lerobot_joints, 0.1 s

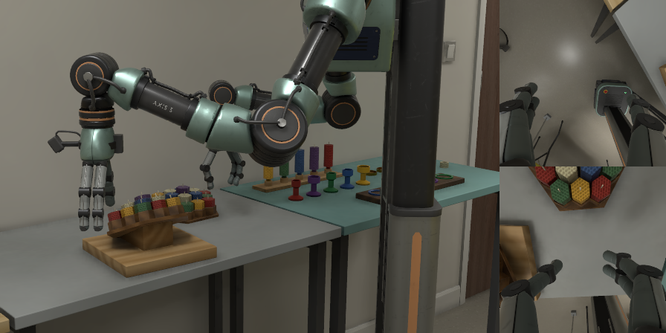R joints -16 17 118 17 -102 146, 331 -295 128, 0 0 -100, -74 -67 0, 59, tips 0 -39 145, 12 37 146, -12 38 146. L joints 21 31 93 32 -113 92, 497 411 248, 0 0 -100, 0 -100 0, 126, tips 0 75 145, 12 -74 147, -12 -74 147. Torso joints 882. Base. Camera 206 1664 608, 3 -98 -22, -100 -3 1
{"right_j1.pos": -15.6, "right_j2.pos": 17.0, "right_j3.pos": 118.4, "right_j4.pos": 16.7, "right_j5.pos": -101.6, "right_j6.pos": 146.3, "right_grip.pos": 47, "right_thumb_x.pos": 0.0, "right_thumb_y.pos": -38.8, "right_thumb_z.pos": 145.2, "right_index_x.pos": 11.5, "right_index_y.pos": 37.4, "right_index_z.pos": 146.3, "right_middle_x.pos": -11.5, "right_middle_y.pos": 37.8, "right_middle_z.pos": 146.2, "left_j1.pos": 20.5, "left_j2.pos": 31.1, "left_j3.pos": 92.8, "left_j4.pos": 31.8, "left_j5.pos": -112.9, "left_j6.pos": 91.6, "left_grip.pos": 100, "left_thumb_x.pos": 0.0, "left_thumb_y.pos": 75.1, "left_thumb_z.pos": 145.4, "left_index_x.pos": 11.5, "left_index_y.pos": -74.1, "left_index_z.pos": 146.5, "left_middle_x.pos": -11.5, "left_middle_y.pos": -74.1, "left_middle_z.pos": 146.5, "t1.pos": 881.7, "forward.pos": 0.0, "left.pos": 0.0, "turn_left.pos": 0.0}

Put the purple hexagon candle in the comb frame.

{"done": true}
